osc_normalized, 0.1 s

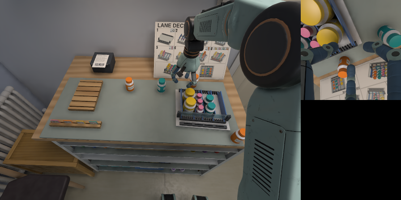R 535 81 1003, 0 0 -100, 85 53 0, 52, tips 0 -34 147, 29 17 147, -29 17 146. Base. Head 3 54. Camera 46 214 1512, 59 3 -81, 5 -100 0

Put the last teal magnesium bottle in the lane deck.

[0.063, 0.130, -0.014, 0.003, 0.005, -0.192, 0.27, 0.000, 0.000, 0.000, 0.000, 0.000, 0.000, 0.000, 0.000, 0.000, 0.000, 0.000, 0.000, 0.000, 0.000]
